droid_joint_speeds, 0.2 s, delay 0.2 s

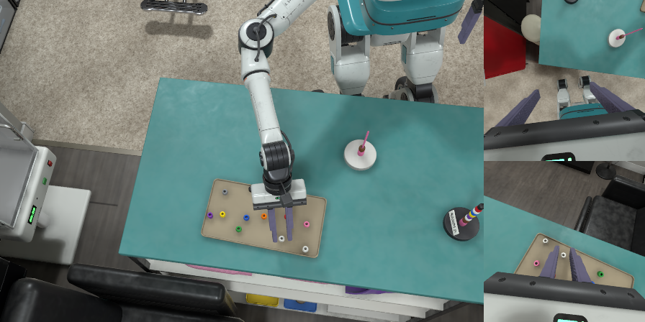R joints 88 54 -95 58 -91 54 8, 674 -486 855, 50 -2 -87, -4 -100 0, 27. L joints 132 27 -91 105 -49 98 -100, 325 77 1109, 0 0 -100, 0 -100 0, 128. Torso joints 297. Base. Camera 1017 -551 2194, -39 -1 -92, 14 99 -6

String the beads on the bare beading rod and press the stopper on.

[-0.12, -0.05, 0.00, -0.08, 0.01, -0.10, -0.03, 0.79, 0.00, 0.00, 0.00, 0.00, 0.00, 0.00, 0.00, 0.00, 0.000, 0.000, 0.000, 0.00]
